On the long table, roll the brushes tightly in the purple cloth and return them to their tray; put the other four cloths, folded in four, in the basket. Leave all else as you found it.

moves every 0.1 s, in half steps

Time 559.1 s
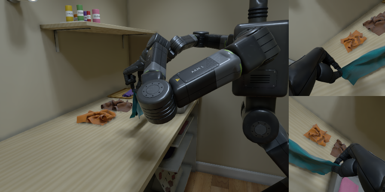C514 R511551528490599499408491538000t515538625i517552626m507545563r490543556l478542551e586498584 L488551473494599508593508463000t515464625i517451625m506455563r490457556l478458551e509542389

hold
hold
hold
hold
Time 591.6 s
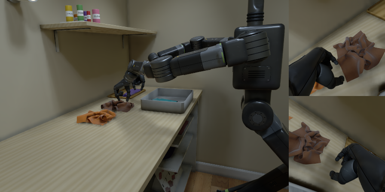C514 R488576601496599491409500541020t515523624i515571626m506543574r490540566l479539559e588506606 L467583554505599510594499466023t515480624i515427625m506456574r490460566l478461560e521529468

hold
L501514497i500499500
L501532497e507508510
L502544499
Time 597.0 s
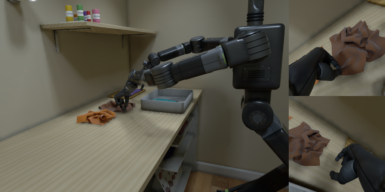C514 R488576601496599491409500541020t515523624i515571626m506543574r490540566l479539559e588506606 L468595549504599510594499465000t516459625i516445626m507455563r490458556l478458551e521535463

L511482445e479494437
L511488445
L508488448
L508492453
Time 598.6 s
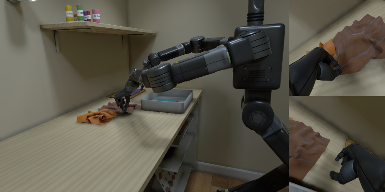C514 R488576601496599491409500541020t515523624i515571626m506543574r490540566l479539559e588506606 L470591533505599510594499465000t516459625i516445626m507455563r490457556l478458551e517534445

R496506480500502500500
R490516463500504500500
R487524445499506498500e467506475
R483528442499508498500e465504469
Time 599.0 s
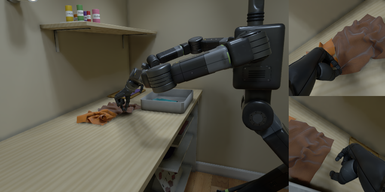C514 R486579595496599491410501544020t515523624i515571626m506543574r490540566l479539559e585507604 L470591533505599510594499465000t516459625i516445626m507455563r490457556l478458551e517534445

R483532442500506500500
R489540448500506500500
R494544461 L502498499
R497544473
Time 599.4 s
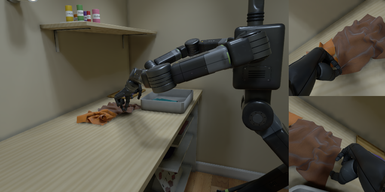C514 R483589584496599491412501547020t515523624i515571626m506543574r490540566l479539559e579510598 L470591533505599510594499465000t516459625i516445626m507455563r490457556l478458551e517534445

R499542487
R501540493
R502532499
R502524499
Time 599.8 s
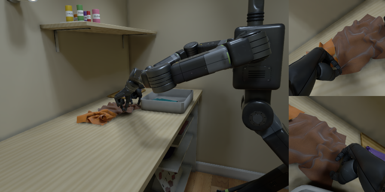C514 R483596583496599490412501547020t515523624i515571626m506543574r490540566l479539559e577516596 L470591533505599510594499465000t516459625i516445626m507455563r490457556l478458551e517534445

R502518499
R502512499
R502506499
hold
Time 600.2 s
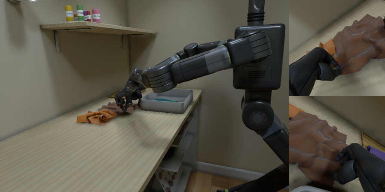C514 R483598583495599491412500547019t515523624i515571625m506543574r490540566l479539559e577517595 L470591533504599510594499465000t516459625i516445626m507455563r490457556l478458551e517534445

hold
Rt500504500i500495500
hold
Ri500495500
Rt500503500i500494500
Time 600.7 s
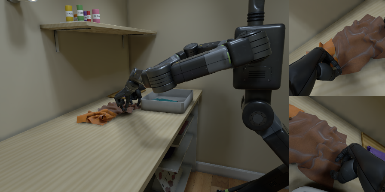C514 R483598583495599491412500547015t515526624i515568626m506543574r490540566l479539559e577517595 L470591533505599510594499465000t516459625i516445626m507455563r490457556l478458551e517535445

Rt499503500
Ri501494500
R506506498t500503501i501494500
Rt500503501i501494500
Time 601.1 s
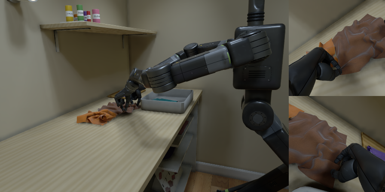C514 R483598583495599491412500547010t515528624i515563626m506543574r490540566l479539559e577517595 L470591533505599510594499465000t516459625i516445626m507455563r490457556l478458551e517534445

Rt500504500i500493500
Rt500506500i500493500
Rt500507499i501493499
Rt500506500i501492499
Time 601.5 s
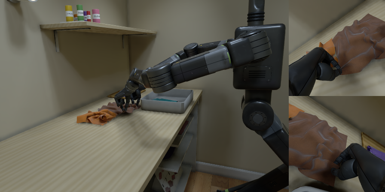C514 R483598583495599490412501547000t515534625i516555626m506543574r490540566l479539559e577517595 L470591533505599510594499465000t516459625i516445626m507455563r490457556l478458551e517534445

Rt500506500i501494499
Rt500501500i501495499
Rt501502499i501496499
Rt501514496i502488496m500500499r500500499l500500499
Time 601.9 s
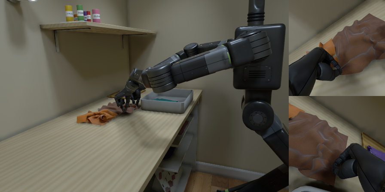C514 R483598583496599490412501547000t515535625i517551626m506543574r490540566l479539559e577517595 L470591533505599510594499465000t516459625i516445626m507455563r490457556l478458551e517534445

Rt503525491i504478490m500500497r500500497l500500497
Rt504532486i506471485
Rm500500497r500500497l501500497
Rm500500497r500500497
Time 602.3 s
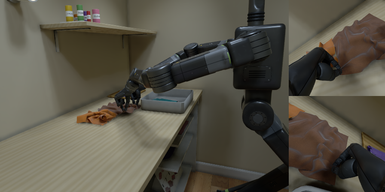C514 R483598583496599490412501547000t515536625i517551625m506543570r490540563l479539556e577517595 L470591533505599510594499465000t516459625i516445626m507455563r490457556l478458551e517534445

Rt504531486m500500497r500500497l500501498
Rm500500497r500500497l500500498
Rm500500497r500500497l500500498
Rm500500497l500501498
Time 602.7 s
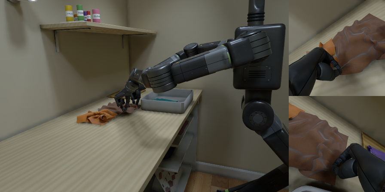C514 R483598583496599490412501547000t514536625i517551625m506544566r490540559l479540553e577517595 L470591533505599510594499465000t516459625i516445626m507455563r490457556l478458551e517534445

Rm500500497r500501498l500501498
R504504500 L500496500
R504488500503500501500m500501498l500501499 L499480498501500502500
R505470502t504531486r499501499e503476507 L498464496500500504500
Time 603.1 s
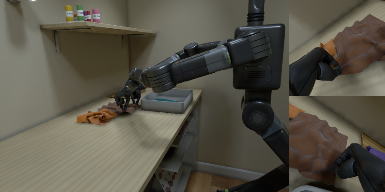C514 R483597583496599491412500547000t515537625i517551625m506544564r490540557l478541551e577517596 L470589533504599510594500466000t516459625i516445626m507455563r490457556l478458551e516534445

R506456499503498503500m500501499l500501499 L498452494
R506448499r500501499 L499450494500502504500e492474492
R506446499503500503500r500502499 L501448493500502504500e493472490
R506444498503500503500 L500448491501502506500e493474490
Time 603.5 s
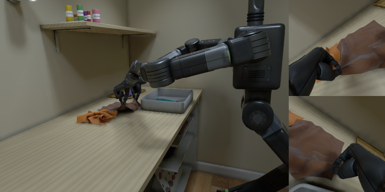C514 R484587583494600493412498547000t515537625i517551625m506545563r490542556l478542551e579510598 L469579532500600510594503465000t516459625i516445626m507455563r490457556l478458551e515529442

R508446494504498505500 L503446492501502506500
R511442495504498505500 L502444490501500506500
R514438492505496507500 L506440489501500508500
R516434491505496507500 L508436488502500510500
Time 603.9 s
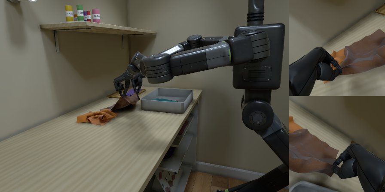C514 R486575582490599496411492545000t515537625i517551625m506545563r490543556l478542551e582504601 L470568530495599510593508464000t516459625i516445626m507455563r490457556l478458551e514525439

R517434488506496508500 L507434486502500510500
R518434486507498510500e521466513 L506432484504500509500
R518432481507498510500e517462508 L507432482505502511500
R516430478505496511500e517464508 L507432475503500512500
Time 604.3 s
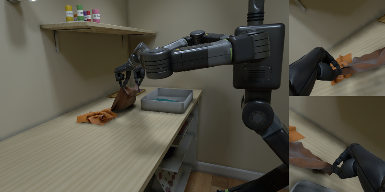C514 R488564580484599500411485543000t515537625i517551625m506545563r490543556l478542551e587497604 L470556528489599513592515464000t516459625i516445626m507455563r490457556l478458551e513520434

R516432471505496511500 L507434471503500512500e497470468
R514430468506498513500 L505432467506500513500e499470463
R511432465507498512500 L505434465506500513500
R509436461506498513500 L503438462506500513500
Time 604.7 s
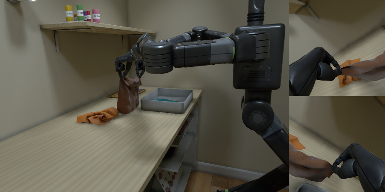C514 R491548574474597504412475540000t515537625i517550625m506545563r490543556l478542551e590491605 L471541521479596516590526465000t516458624i516445626m507455563r490457556l478458551e513514427

R504442455505498511500 L501444456505498511500
R501448452504498509500 L496450451504498509500
R495456448503498507500 L493460449503500507500
R491466445503500507500e475480474 L489468444501500506500
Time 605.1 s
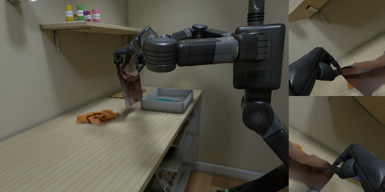C514 R490539564468595506413468538000t515537625i517550625m506545563r490543556l478542551e588487603 L469532511473594519588532466000t516458624i516445626m507455563r490457556l478458551e514512418

R488476442502500506500e469484468 L487478445502500504500
R486484443e465490465 L485484445
R486492447e465494465 L484494448
R485496450e468496466 L484498453
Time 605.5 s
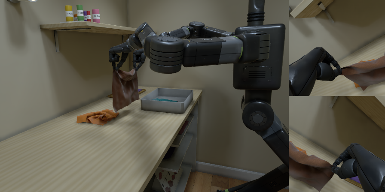C514 R487536554466594507414466538000t515537625i517550625m506545563r490543556l478542551e581484596 L466530501471594519588534467000t516458624i516445626m507455563r490457556l478458551e517511408

R485498454e468500466 L485498456
R485500456e470502467 L487498455
R486498458e473500468 L488494457
R490498461e476500469 L490498461
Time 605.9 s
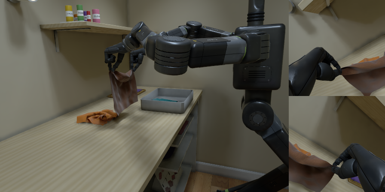C514 R483536543467594507414466538000t515537625i517550625m506545563r490543556l478542551e575484589 L463530491472594519588533467000t516458624i516445626m507455563r490457556l478458551e521511400

R494496476 L492496477499500503500
R499498492 L499500492
L503498503
R503498503
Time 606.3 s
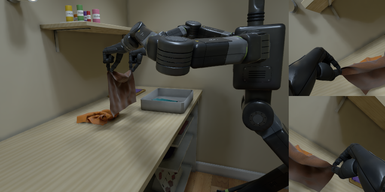C514 R482536541466594507414466538000t515537625i517550625m506545563r490543556l478542551e573484586 L462530489471594519588534467000t516458624i516445626m507455563r490457556l478458551e522511398

hold
hold
hold
R504496505 L503496503
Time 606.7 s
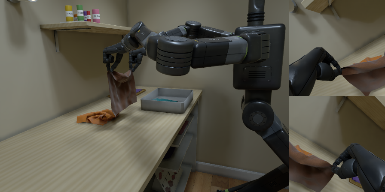C514 R482536541466594507414466538000t515537625i517550625m506545563r490543556l478542551e573484586 L462530489471594519588534467000t516458624i516445626m507455563r490457556l478458551e522511398

hold
hold
hold
hold
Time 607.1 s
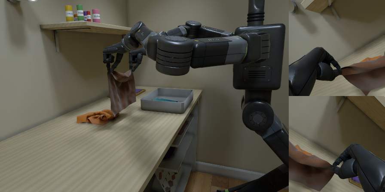C514 R483536542466594507414466538000t515537625i517550625m506545563r490543556l478542551e574484587 L462530489471594519588534467000t516458624i516445626m507455563r490457556l478458551e522511398

hold
hold
hold
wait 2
R496514500499500498500 L496512500498500496500
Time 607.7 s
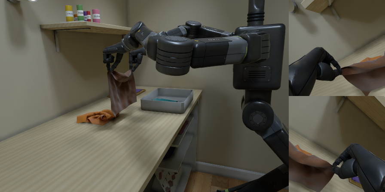C514 R483536542466594507414466538000t515537625i517550625m506545563r490543556l478542551e574484587 L462530489471594519588534467000t516458624i516445626m507455563r490457556l478458551e522511398

R486532497498498494500 L488524497497500493500
R479548496496498491500 L478538494496500491500
R477550497496498491500 L475540493496500491500e498504505
R479548496496500491500 L477538492496500491500
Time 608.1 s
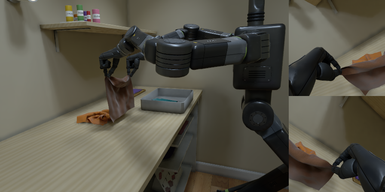C514 R479545541472596505412472538000t515537625i517550625m506545563r490543556l478542551e570489584 L458537488476596516590528466000t516458624i516445626m507455563r490457556l478458551e521513399

R485540496497500493500 L484528494497500493500
R500530496498500494500 L501524493498500494500
R515518495498500496500e497502499 L518516492498500496500
R524514494498500496500 L528514490498500496500
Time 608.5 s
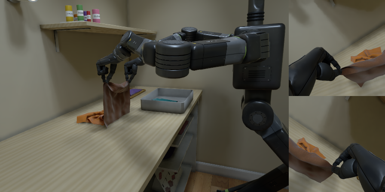C514 R478552540476597503410477538000t515537625i517550625m506545563r490543556l478542551e568493583 L457543486481597515591523465000t516458624i516445626m507455563r490457556l478458551e521514399

R525514493498500496500 L530514489498500496500
R525516493498498494500 L528516490498500494500
R525518493498498494500 L528516490498500494500
R525518493498500494500 L530518489498502494500
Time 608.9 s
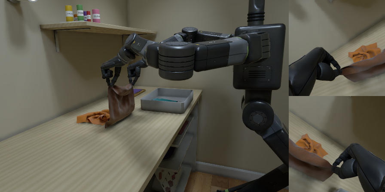C514 R482555538479598501409480538000t515537625i517550625m506545563r490543556l478542551e569493584 L462546484484598514592520465000t516459624i516445626m507455563r490457556l478458551e523515396

R527520493498500494500 L532520488498502494500
R528520490497500493500 L534522488497500493500
R531520491497500493500 L536522487497500493500
R531522491497500493500e502504504 L536524489497500493500
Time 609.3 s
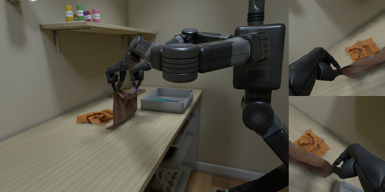C514 R488560536484599500409485538000t515537625i517550625m506545563r490543556l478542551e569495585 L469551481489599512592515464000t516459624i516445626m507455563r490457556l478458551e525516393

R533524490497498493500e501504502 L538526488497502493500e511500484
R532524488497498493500e502506504 L538526488496502491500
R535524489496500491500e502508506 L538524488496500491500
R535526489496500491500e502508506 L540528487496500491500
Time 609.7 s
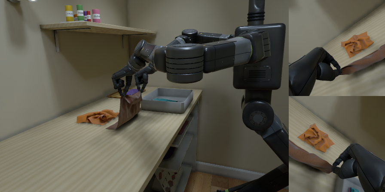C514 R494565533489599497408491538000t515537625i517550625m506545563r490543556l478542551e570496586 L476557478494599510593509463000t516459625i516445626m507455563r490457556l478458551e528516389

R535526489496500491500 L540530487496500491500
R533524490495500489500 L540528487495502489500
R535524489494500487500 L540528487494502487500
R533522490494498487500 L538526488494502487500
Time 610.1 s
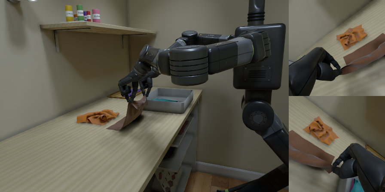C514 R501571531497600494408499538000t515537625i517550625m506545563r490543556l478542551e570499587 L484564475502600507593501463000t516459625i516445626m507455563r490457556l478458551e530517387

R533522490494498487500 L537526490494500487500
R531522491494498487500 L535526491494500487500
R531522491494500487500 L535524489494500487500
R529522492494500487500 L533524490494502487500
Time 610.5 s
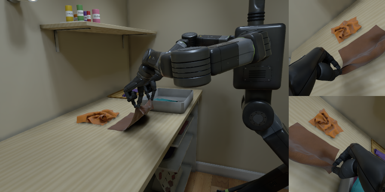C514 R507575529505599491407508537000t515537625i517550625m506545563r490543556l478542551e570501588 L491569473510599504592492462000t516459625i516445626m507455563r490457556l478458551e531518386

R527520493494498487500 L531522491494502487500
R525518493494498485500e500502500 L529522492494502485500
R525518493494498485500e500504500 L527520493493500483500
R521516493495500483500 L525520493495500483500
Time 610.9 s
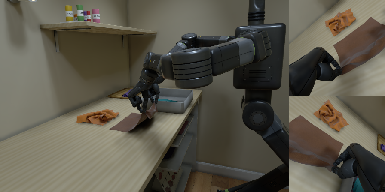C514 R513580527516598486409520535000t515537625i517550625m506545563r490543556l478542551e570503588 L498574471521598499590480462000t516459625i516446625m507455563r490457556l478458551e531519385

R522518495494498481500 L523520492495502483500
R519516494493498483500 L523520492493502483500
R519514494494498485500 L522518495493502483500
R514508496495500489500 L516510497495500489500
